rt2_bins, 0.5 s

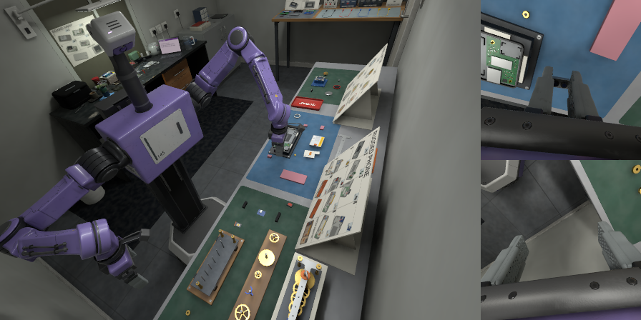R 368 -390 142, 0 0 -100, 97 -25 0, 94. L 453 311 75, 1 -1 -100, 30 -95 1, 23. Base. Camera 836 -328 801, -50 49 -71, 79 60 -14

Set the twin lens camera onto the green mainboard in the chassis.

0 128 128 128 128 128 128 0 126 167 113 127 129 110 204 128 128 128
